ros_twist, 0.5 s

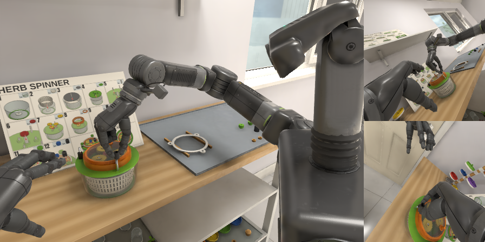R 512 -50 148, 0 0 -100, 58 81 0, 2, tips 16 34 124, 16 56 126, 7 45 63, -10 43 56, -22 42 51. L 503 158 181, 15 -75 -64, -12 63 -77, 96, tips 15 12 123, 21 -106 124, 4 -106 125, -13 -107 122, -28 -104 102. Base. Camera 182 385 467, 30 -86 -40, -94 -34 2

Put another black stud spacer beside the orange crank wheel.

right_twist: {linear: {x: 0.001, y: 0.000, z: -0.024}, angular: {x: 0.00, y: 0.00, z: 0.00}}
right_gripper: {position: 0.000}
right_thumb: {thumb_x: 0.000, thumb_y: 0.000, thumb_z: 0.000}
right_index: {index_x: 0.000, index_y: 0.000, index_z: 0.000}
right_middle: {middle_x: 0.000, middle_y: 0.000, middle_z: 0.000}
right_ring: {ring_x: 0.000, ring_y: 0.000, ring_z: 0.000}
right_little: {little_x: 0.000, little_y: 0.000, little_z: 0.000}
left_twist: {linear: {x: 0.000, y: 0.000, z: 0.000}, angular: {x: 0.00, y: 0.00, z: 0.00}}
left_gripper: {position: 0.096}
left_thumb: {thumb_x: 0.000, thumb_y: 0.000, thumb_z: 0.000}
left_index: {index_x: 0.000, index_y: 0.000, index_z: 0.000}
left_middle: {middle_x: 0.000, middle_y: 0.000, middle_z: 0.000}
left_ring: {ring_x: 0.000, ring_y: 0.000, ring_z: 0.000}
left_little: {little_x: 0.000, little_y: 0.000, little_z: 0.000}
cmd_vel: {linear: {x: 0.000, y: 0.000}, angular: {z: 0.000}}
